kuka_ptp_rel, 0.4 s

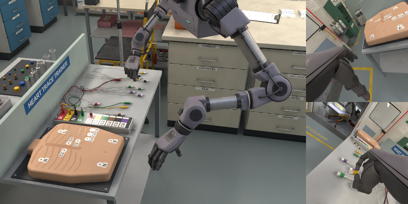R joints -51 52 115 88 -26 -69, 189 -342 56, 8 12 -99, 62 77 15, 1, tips 15 34 108, 22 55 109, 5 45 62, -12 43 56, -28 41 51. L joints -34 37 124 15 -50 26, 329 383 140, 0 0 -100, -100 0 0, 96, tips 15 12 123, 26 -105 124, 5 -106 125, -16 -106 122, -40 -102 103. Torso joints 616. Base. Camera 736 1254 1044, -32 -77 -56, -92 39 -1

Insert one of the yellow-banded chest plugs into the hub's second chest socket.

R: PTP_REL {A1 10.79, A2 -15.94, A3 2.81, A4 -15.59, A5 -10.07, A6 -3.40}
R: GRIP(0.0)
R: SET_thumb({thumb_x 0.6, thumb_y 0.7, thumb_z -0.3})
R: SET_index({index_x 0.0, index_y -1.3, index_z -0.4})
L: PTP_REL {A1 0.04, A2 -0.06, A3 0.00, A4 0.00, A5 -0.03, A6 -0.06}
